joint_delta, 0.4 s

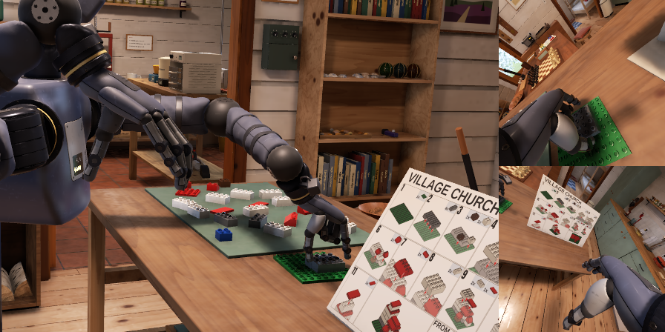R joints 102 105 -56 112 -81 96 -170, 330 -501 1109, 0 0 -100, 100 0 0, 96, tips 15 -12 123, 21 106 124, 4 106 125, -13 107 122, -28 104 102. L joints 90 14 -100 80 55 -81 95, 638 38 841, -1 -1 -100, -93 -38 1, 46, tips 14 -11 124, 14 -100 125, 6 -44 65, -10 -42 57, -22 -41 52. Torso joints 593. Base. Camera 485 -1348 1295, -1 98 -19, 100 2 5

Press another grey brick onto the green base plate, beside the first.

R500500500500500499500500 L507503503497500498490507t501509500i501503500m500500508r500501508l501501507 B500500500
